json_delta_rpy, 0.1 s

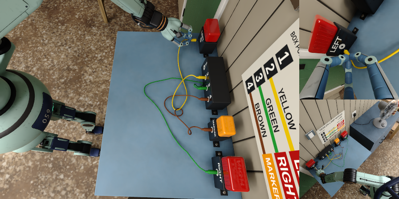R 657 369 46, 83 4 -56, -56 -4 -83, 2, tips 0 -8 143, 9 3 144, -9 3 144. Base. Camera 491 -191 628, -1 39 -92, 100 3 0

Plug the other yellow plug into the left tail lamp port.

{"arm": {"position": {"x": 0.0, "y": -0.2, "z": 0.5}, "rotation": {"roll": 0.0, "pitch": 0.1, "yaw": -0.6}, "grip": 0.00}}
